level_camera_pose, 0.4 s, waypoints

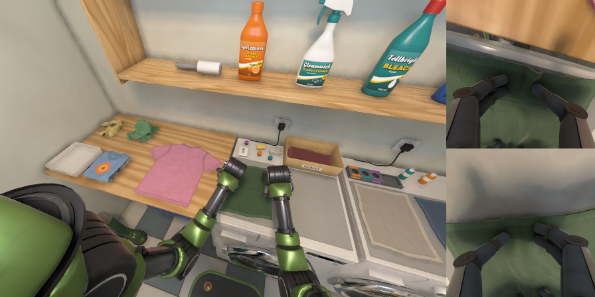R 222 737 417, -1 100 0, -24 0 -97, 40, tips 0 -28 144, 12 30 146, -12 30 146. L 54 737 448, 0 100 0, 11 0 99, 40, tips 0 28 144, 12 -29 146, -12 -30 146. Base. Camera 757, 0 73 69, 100 0 0
R555684354499600500476500403040t500500500i500500500m500500500 L513684362500600500511500599040t500500500i500500500m500500500 B500500500

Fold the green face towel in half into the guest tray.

R555685354499600500476500403015t500511499i500487499m500487499 L513685362500600500511500599015t500488498i500512499m500513498
